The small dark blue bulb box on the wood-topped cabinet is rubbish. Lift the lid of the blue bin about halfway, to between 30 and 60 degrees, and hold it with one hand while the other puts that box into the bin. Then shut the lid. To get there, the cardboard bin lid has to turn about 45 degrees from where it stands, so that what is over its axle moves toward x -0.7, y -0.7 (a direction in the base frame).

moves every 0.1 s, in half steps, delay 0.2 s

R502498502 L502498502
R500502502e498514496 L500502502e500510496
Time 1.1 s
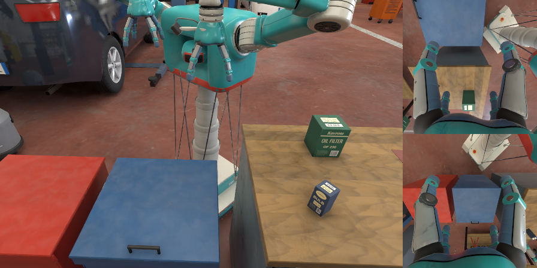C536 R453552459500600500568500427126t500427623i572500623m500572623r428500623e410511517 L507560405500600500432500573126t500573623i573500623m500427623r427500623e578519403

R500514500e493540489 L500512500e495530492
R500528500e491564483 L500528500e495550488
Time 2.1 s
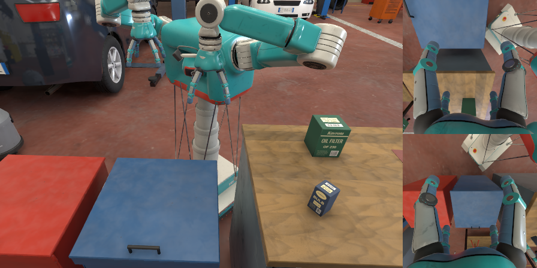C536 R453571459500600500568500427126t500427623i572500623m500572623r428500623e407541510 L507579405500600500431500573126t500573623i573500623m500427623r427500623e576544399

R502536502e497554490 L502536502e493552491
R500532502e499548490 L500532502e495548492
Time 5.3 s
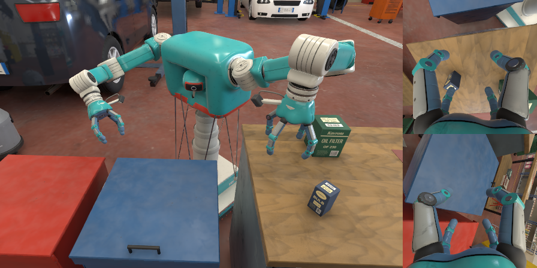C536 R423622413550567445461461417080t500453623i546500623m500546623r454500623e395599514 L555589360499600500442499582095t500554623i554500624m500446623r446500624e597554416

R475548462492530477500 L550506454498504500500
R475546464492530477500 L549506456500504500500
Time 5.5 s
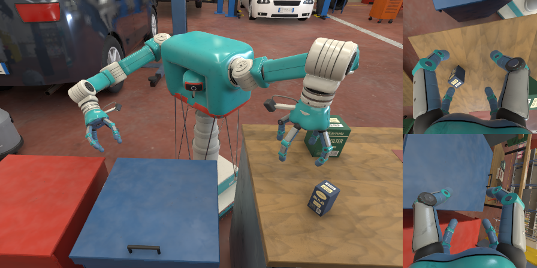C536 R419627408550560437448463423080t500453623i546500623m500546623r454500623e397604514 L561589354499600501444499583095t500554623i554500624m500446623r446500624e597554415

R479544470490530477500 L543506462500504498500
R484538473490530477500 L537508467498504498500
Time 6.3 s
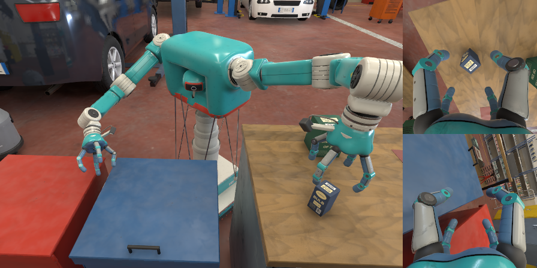C536 R412642397537538415414479453080t500453623i546500623m500546623r454500623e406619513 L575593341500600500448499586095t500554623i554500624m500446623r446500624e592559408

hold
L502498500
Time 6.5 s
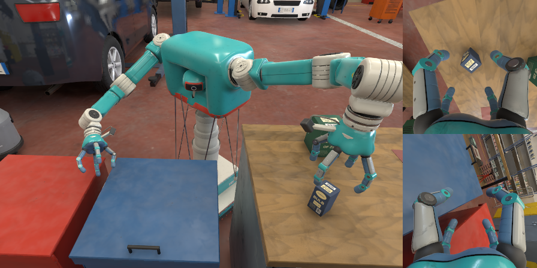C536 R412643397536537415413480454080t500453623i546500623m500546623r454500623e406619514 L576593341500600500449500586095t500554623i554500624m500446623r446500624e592559408

hold
hold
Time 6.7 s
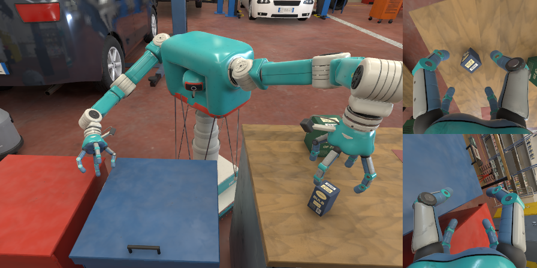C536 R412643397536537415413479454080t500453623i546500623m500546623r454500623e406619514 L576593340500600500449500586095t500554623i554500624m500446623r446500624e592559408

hold
R502494502 L500496502
L502494502
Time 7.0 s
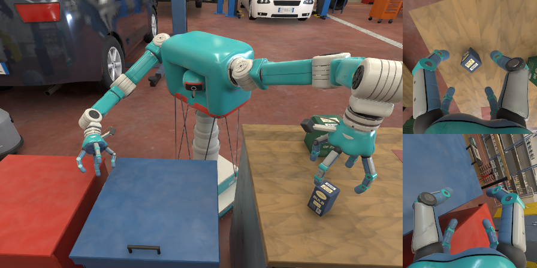C536 R412643397536537415413479454080t500453623i546500623m500546623r454500623e406619514 L576593340500600500449500586095t500554623i554500624m500446623r446500624e592559408

R502494502 L502494502
hold
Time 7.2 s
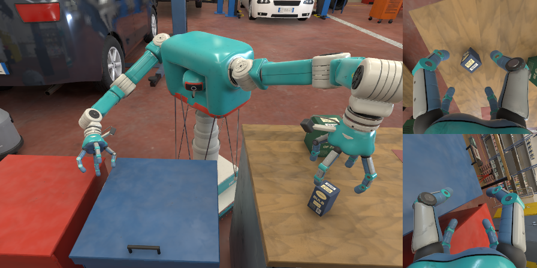C536 R412643397536537415413479454080t500453623i546500623m500546623r454500623e406619514 L576593340500600500449500586095t500554623i554500624m500446623r446500624e592559408

hold
hold
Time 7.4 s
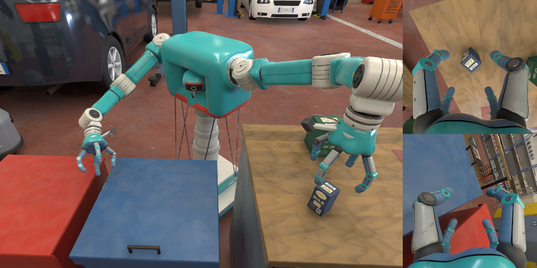C536 R412642397536537415413479454080t500453623i546500623m500546623r454500623e406619514 L576592340500600500449500586095t500554623i554500624m500446623r446500624e592559408

R502502500 L504508502500498500500t500492500i496500499m500506500r504500499
R504506498502502498500 L506520503
R506514498 L508534503500496500500t500494500m500506500
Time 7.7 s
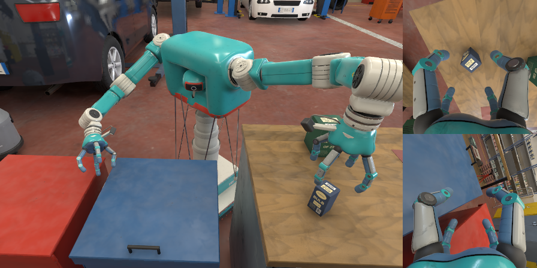C536 R412642397536537415413479454080t500453623i546500623m500546623r454500623e406619514 L576592340500600500449500586095t500554623i554500624m500446623r446500624e592559408

R506520498500502498500 L506542503500496500500t500499500i495500500m500506500r505500500
R504528498 L504544504500496500500i494500500m500506500r506500500
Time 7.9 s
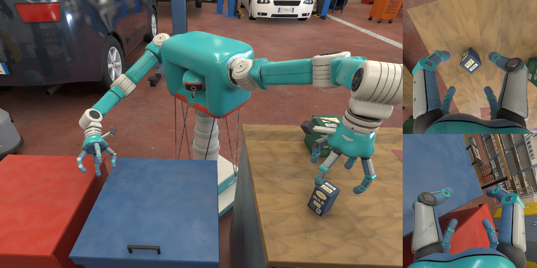C536 R412644396536538415413481455080t500453623i546500623m500546623r454500623e407620513 L577596341500600500448500585084t500548623i551500623m500450623r449500623e594558410

R504530498502500498500 L502544502m500505500
R502530498502500496500 L502542500500498500500t500499500i495500500m500505500r505500500
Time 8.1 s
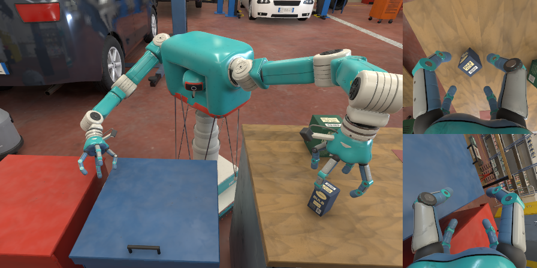C536 R413647396536537414413481455080t500453623i546500623m500546623r454500623e409621512 L577601341500600500446500584081t500547623i549500623m500453623r451500623e595558411

R504528498 L502536500t500497500i495500500m500505500r505500500
R504524500 L502526502t500495500i495500500m500505500r505500500
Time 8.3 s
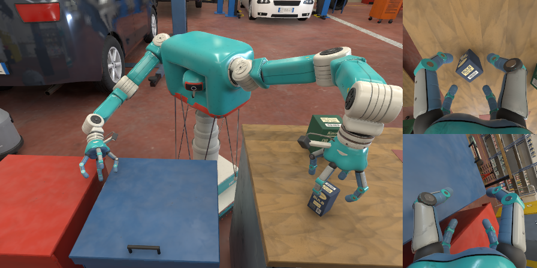C536 R413650396536538415412482455080t500453623i546500623m500546623r454500623e411621511 L578606341500600500446500584078t500548623i546500623m500456623r454500623e595558411

R504518500500502500500 L502514502t500495500i495500500m500505500r505500500
R504514502 L500506502t500495500i495500500m500505500r505500500
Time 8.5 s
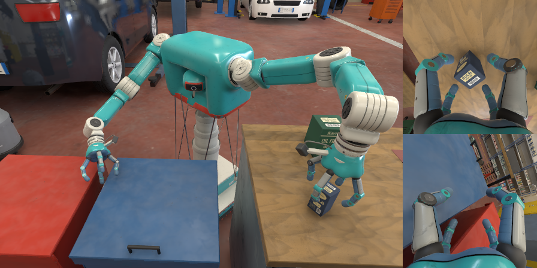C536 R413653395536537415412483455080t500453623i546500623m500546623r454500623e412621510 L578609341500600500445500584076t500547623i544500623m500458623r456500623e595558411

R506508502 Lt500495500i495500500m500505500r505500500
R508502499 Lt500495500i495500500m500505500r505500500
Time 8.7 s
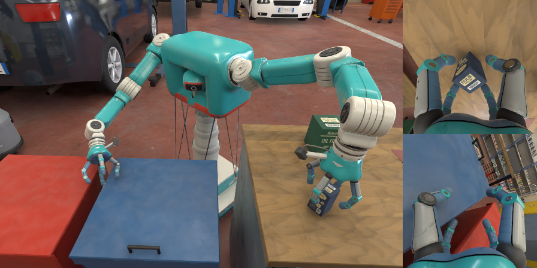C536 R413655395536537414412483456080t500453623i546500623m500546623r454500623e413622510 L578611341500600500445500584070t500543623i541500623m500460623r459500623e595558411

R510498499 Lt500495500i495500500m500505500r505500500
R510498501 Lt500495500i495500500m500505500r505500500
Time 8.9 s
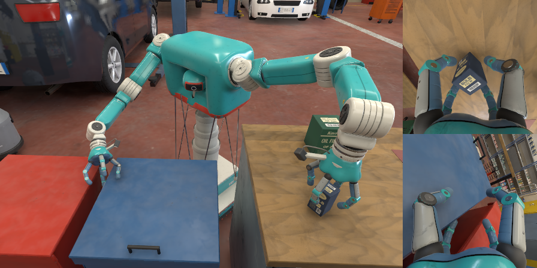C536 R414657395536537414412483456080t500453623i546500623m500546623r454500623e414623510 L578611341500600500446500584063t500540623i538500623m500464623r462500623e595558411

R510498501 Lt500495500i495500500m500505500r505500500
R508498501 Lt500495500i495500500m500505500r505500500
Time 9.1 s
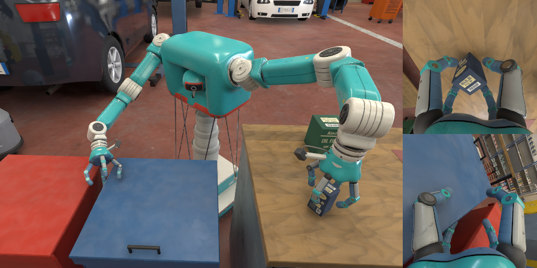C536 R415657395536537414412483456080t500453623i546500623m500546623r454500623e414623510 L578611341500600500446500584057t500537623i535500623m500467623r465500623e595558411

R508496501 Lt500495500i495500500m500505500r505500500
Lt500495500i496500500m500504500r504500500
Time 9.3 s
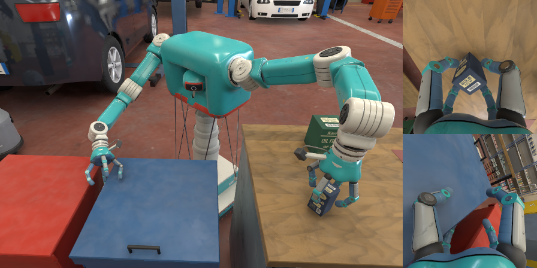C536 R416657395536537414412483456080t500453623i546500623m500546623r454500623e414624510 L578611341500600500446500584051t500534623i532500623m500469623r468500623e595558411

Lt500495500i495500500m500505500r505500500
R504498502 Lt500495500i496500500m500504500r504500500
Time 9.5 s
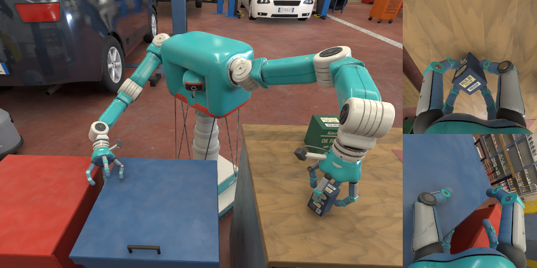C536 R417657395536537414412483456080t500453623i546500623m500546623r454500623e414624510 L578611341500600500446500584047t500532623i530500623m500471623r470500623e595558411

Lt500495500i496500500m500505500r504500500
Lt500495500i495500500m500505500r505500500
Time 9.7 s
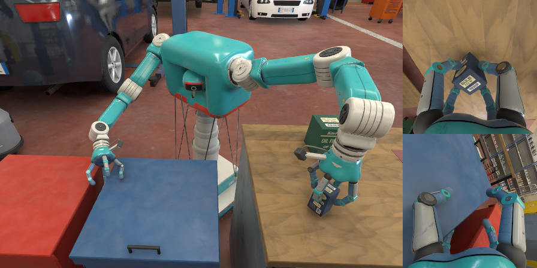C536 R417657395536537414412483456080t500453623i546500623m500546623r453500623e414624511 L578611341500600500446500584040t500528623i527500623m500474623r473500623e595558411

Lt500500499i501500500m500499500
Lt500492497i489500496m500511496r510500496
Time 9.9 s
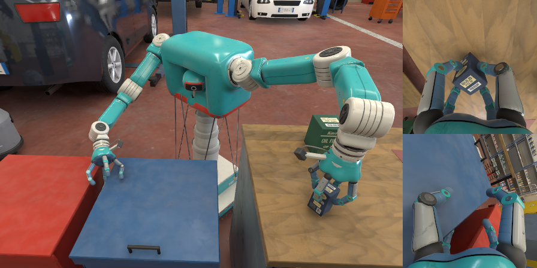C536 R417657395535537414412483456080t500453623i546500623m500546623r453500623e414624511 L578611341500600500446500584037t500526624i526500624m500475624r475500623e595558411

R504494502 L502494500t500479490i472500485m500529484r527500485
R504492502498500498500 L500488500t500474487i465500479m500535478r532500480
R504486502492500499500 L494476500t500476487i467500480m500533479
